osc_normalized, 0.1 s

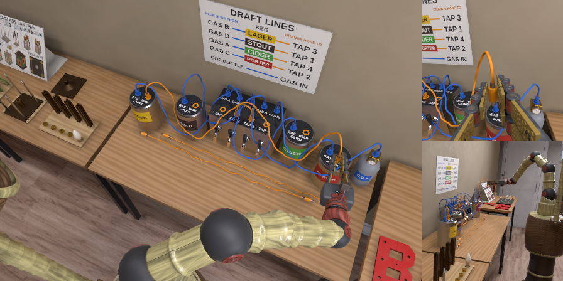R 653 -405 1191, 97 15 -18, 16 -99 1, 17. Base. Camera -8 -294 2242, 46 26 -85, 41 -91 -6

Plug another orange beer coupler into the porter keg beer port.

[0.149, -0.058, -0.077, 0.004, -0.012, -0.020, 1.00, 0.000, 0.000, 0.000]
